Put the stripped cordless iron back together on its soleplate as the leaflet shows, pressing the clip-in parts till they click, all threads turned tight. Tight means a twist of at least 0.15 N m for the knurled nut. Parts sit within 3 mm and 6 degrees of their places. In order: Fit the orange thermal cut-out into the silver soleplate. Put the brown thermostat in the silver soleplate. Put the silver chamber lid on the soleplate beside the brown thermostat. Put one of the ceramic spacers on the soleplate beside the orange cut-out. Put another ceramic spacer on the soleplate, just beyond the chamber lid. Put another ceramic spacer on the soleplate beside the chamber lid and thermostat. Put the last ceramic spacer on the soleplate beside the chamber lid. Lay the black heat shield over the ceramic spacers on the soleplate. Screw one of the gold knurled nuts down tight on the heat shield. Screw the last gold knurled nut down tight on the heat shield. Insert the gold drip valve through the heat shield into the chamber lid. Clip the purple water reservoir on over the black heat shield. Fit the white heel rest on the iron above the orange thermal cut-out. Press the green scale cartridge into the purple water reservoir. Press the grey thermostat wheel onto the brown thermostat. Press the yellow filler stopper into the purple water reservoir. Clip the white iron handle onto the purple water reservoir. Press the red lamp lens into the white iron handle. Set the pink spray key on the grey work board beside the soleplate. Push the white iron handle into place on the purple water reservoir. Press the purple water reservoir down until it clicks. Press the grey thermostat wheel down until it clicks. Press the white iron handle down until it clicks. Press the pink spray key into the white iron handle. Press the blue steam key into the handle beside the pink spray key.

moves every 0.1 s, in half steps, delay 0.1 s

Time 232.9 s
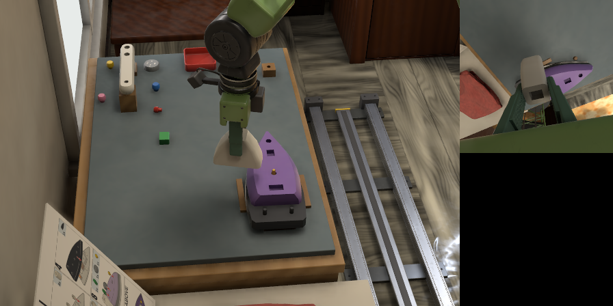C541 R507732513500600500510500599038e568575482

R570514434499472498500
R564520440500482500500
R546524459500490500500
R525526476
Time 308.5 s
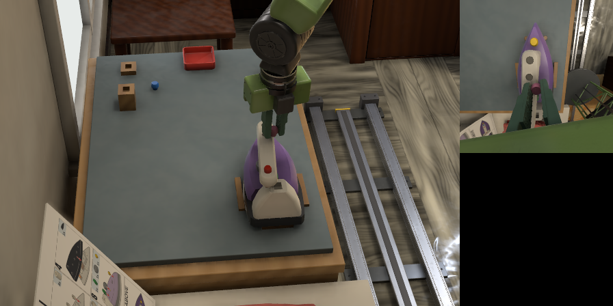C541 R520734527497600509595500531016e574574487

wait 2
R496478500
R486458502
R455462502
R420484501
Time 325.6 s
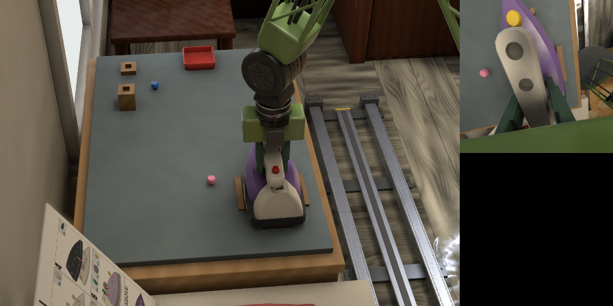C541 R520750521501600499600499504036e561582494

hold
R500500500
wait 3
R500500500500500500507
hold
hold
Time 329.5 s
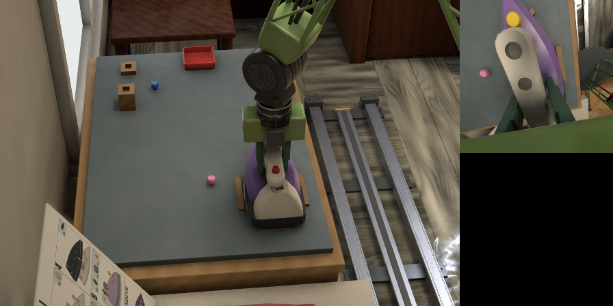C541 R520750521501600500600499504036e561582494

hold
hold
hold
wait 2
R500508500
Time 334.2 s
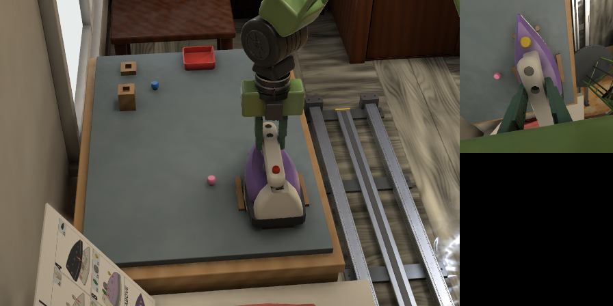C541 R519742527499600495600501505032e567579496

hold
hold
R502496499
R502492499502498499500
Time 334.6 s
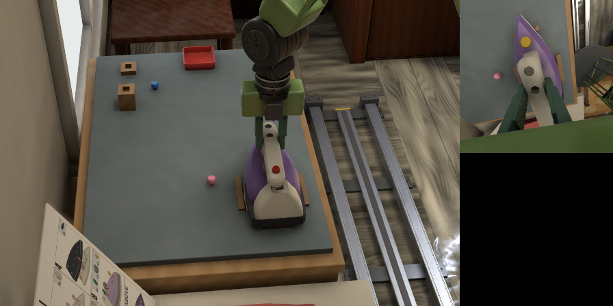C541 R519742527499600495600501505031e568579496

R502492499504496498500
R502494499506496499500
R502494499504496500500
R502494499504496500500
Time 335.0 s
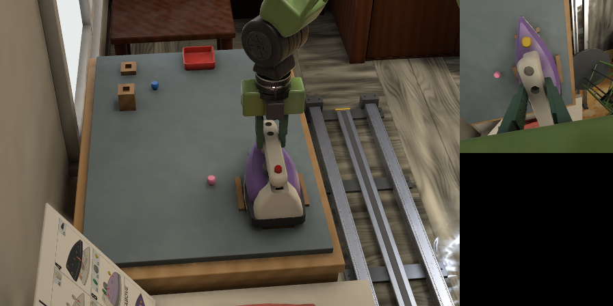C541 R519740527500600498600500508031e569578494

hold
hold
R500500500
hold
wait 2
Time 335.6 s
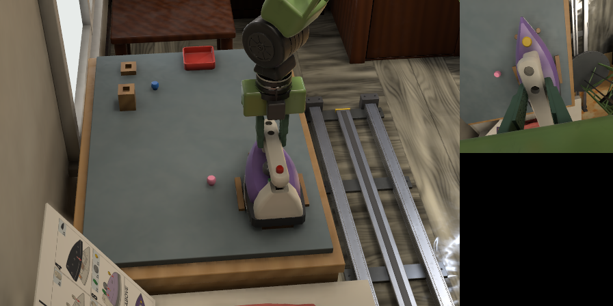C541 R519740527500600499600500509031e569578493

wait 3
R500504500
R501508502501502502500
R501512502
R502512499
R500512500500500500500
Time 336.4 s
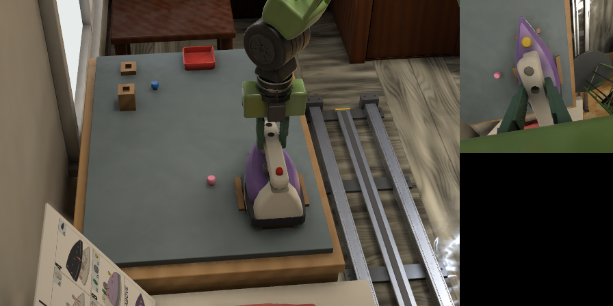C541 R519742527498600500600502508031e568579494

hold
hold
hold
hold
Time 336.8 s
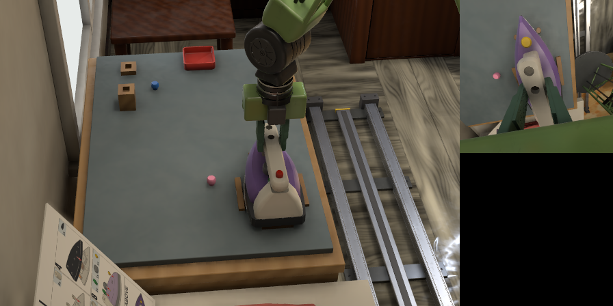C541 R519742527498600500600502508031e567579494

hold
R502506499
R502510499
R500514500
R500518500
R500524500
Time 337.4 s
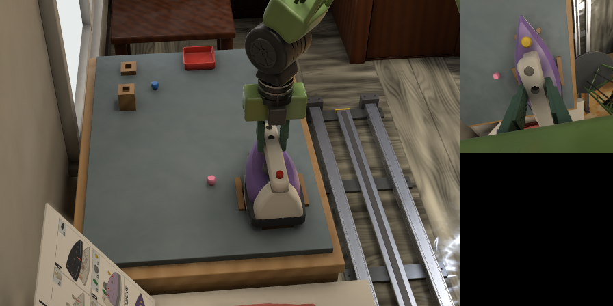C541 R520743527498600500600502508031e567579494

R500528500
hold
R500524500
R500514500
R500502500
R500500500
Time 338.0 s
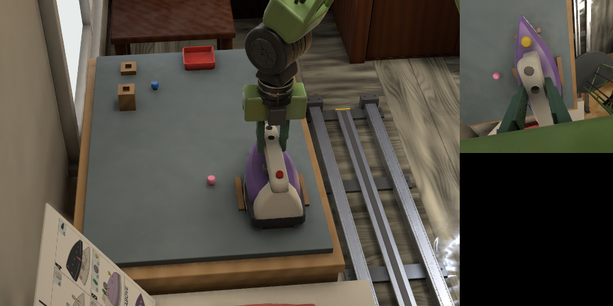C541 R519743527498600500600502508031e567579494

hold
hold
R500500500499500498510
R500500500499500498509
hold
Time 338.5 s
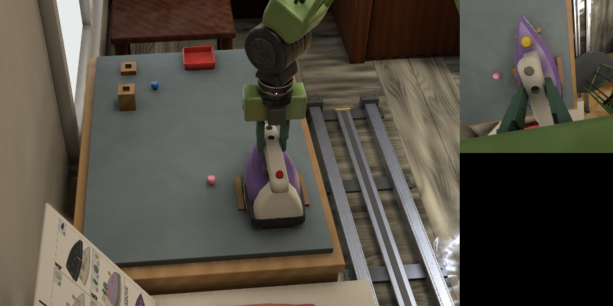C541 R519743527498600500600502508041e567579494

hold
R500484500
R500460500
R483448501500498500500
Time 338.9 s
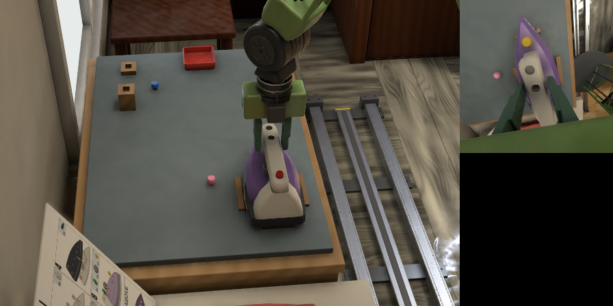C541 R519738527499600500600501508040e570577492

R448454500500494500500
R418474500500490500488
R406496499499486498500
R409526502499484498500
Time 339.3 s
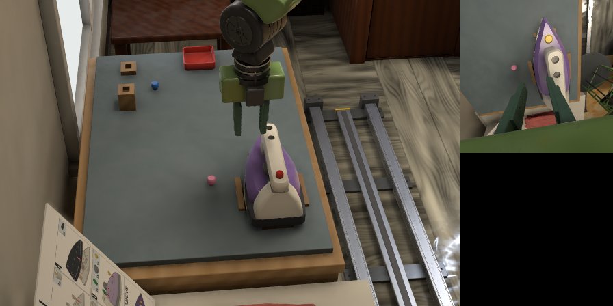C541 R504732527499600500599501515028e565578490

R424556500500482500500
R448580500500484500500
R468592501502484499500
R485584500501488502500
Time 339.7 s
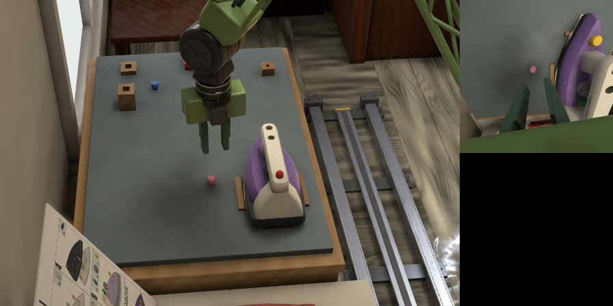C541 R491748528501600500596499528028e548589495

R495562498501494502500
R500536500
R500522500
R501510502
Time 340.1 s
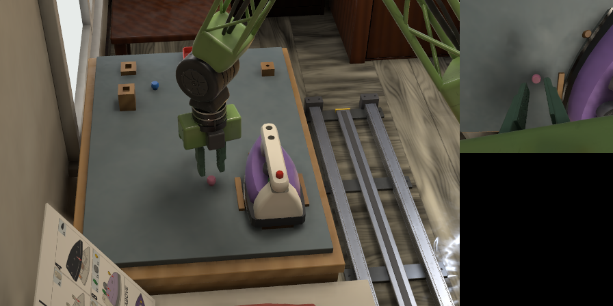C541 R491758527500600500595500531028e542595499

R500504500
hold
hold
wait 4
R500512500
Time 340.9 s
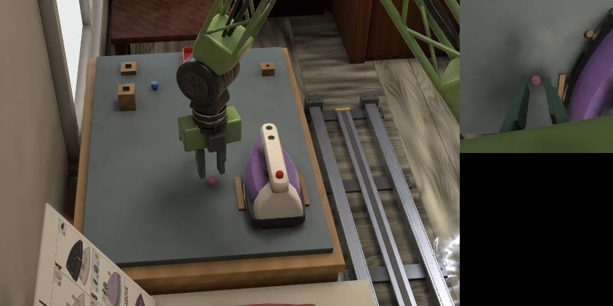C541 R491758527500600500595500531028e541595499

R500526500500498500500
R498528501
R500522500
hold
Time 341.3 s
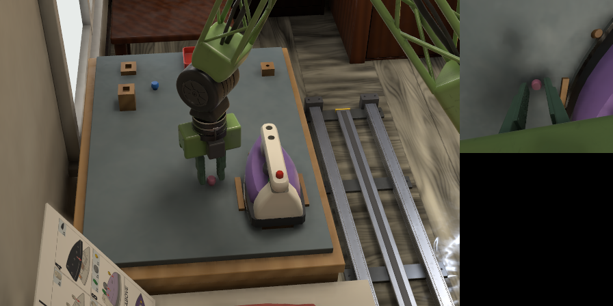C541 R491764527500600500595500531028e538598501

R500504500
hold
R498500501498500501481
hold
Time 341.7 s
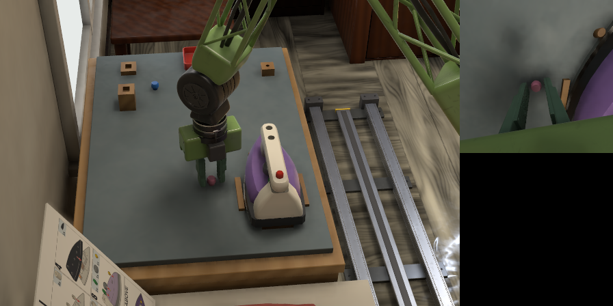C541 R490764527500600500595500531028e538599501

R501500502500500500500
hold
hold
hold
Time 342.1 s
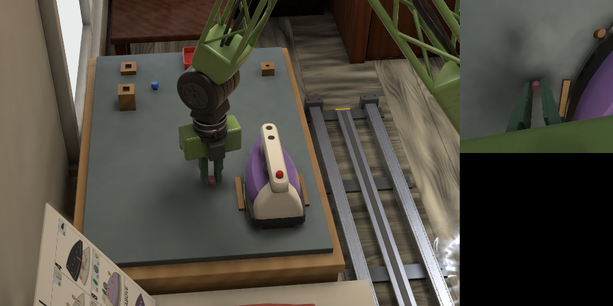C541 R490764528500600500595500531016e538599501

hold
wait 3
R500472500
R502442499
R506416499
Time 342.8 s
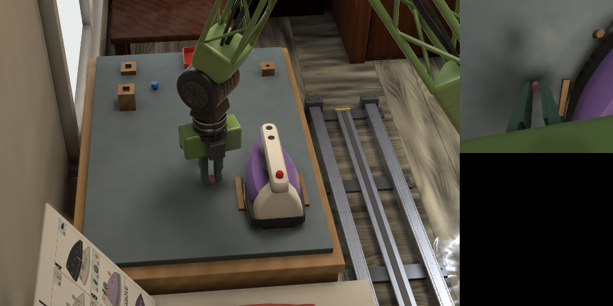C541 R490760528500600500595500531016e542595499

R509406501500498500500
R520400500
R531404502499498498500
R554422503499498498500
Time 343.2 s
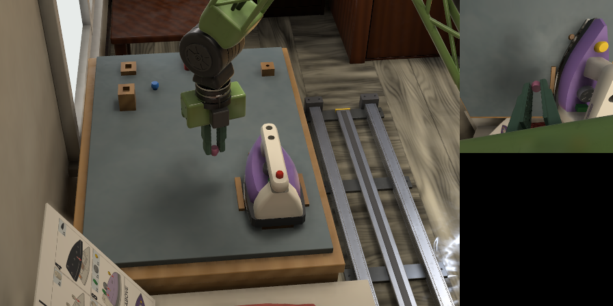C541 R494739528500600500595500533016e557583492

R575442503500498500500
R590470503500498500500
R593498504499498498500
R570514505499498498500
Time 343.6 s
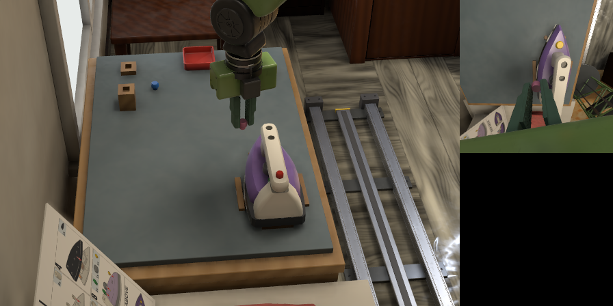C541 R511729528499600500594501534016e573575489

R543518504
R520518500
R506514499
hold
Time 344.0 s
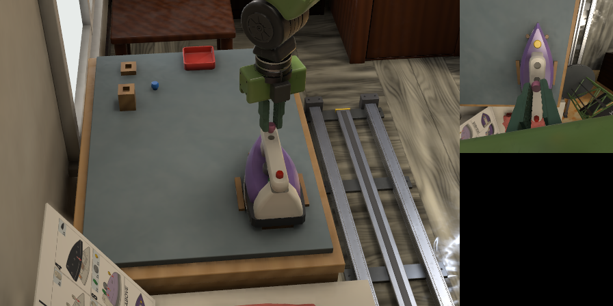C541 R520732529500600499594500535016e574575490

hold
hold
hold
hold
hold
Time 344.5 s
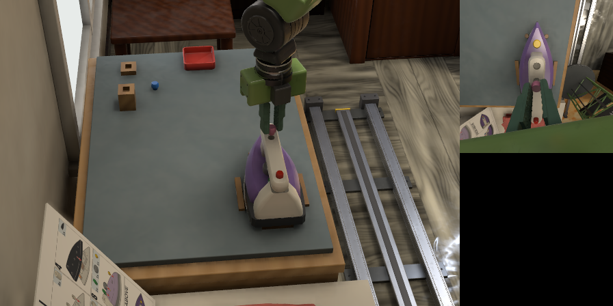C541 R519733529500600500594500535016e574575490

R500508500
R500516500
R500520500
R500518500
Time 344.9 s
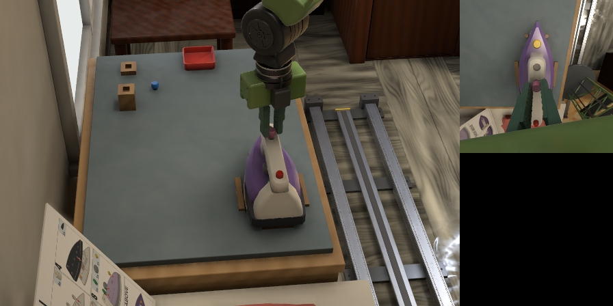C541 R519736529500600499594500535016e572576492

hold
hold
hold
R500500500500500500510
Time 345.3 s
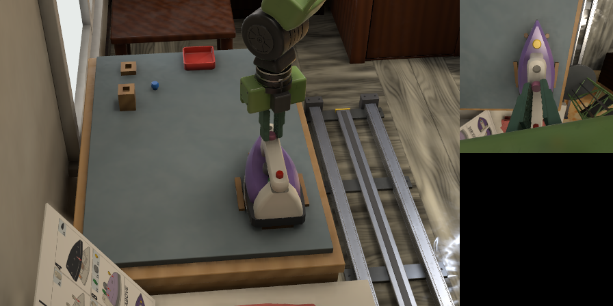C541 R519737529500600499594500535016e571577492

hold
hold
hold
R497486503
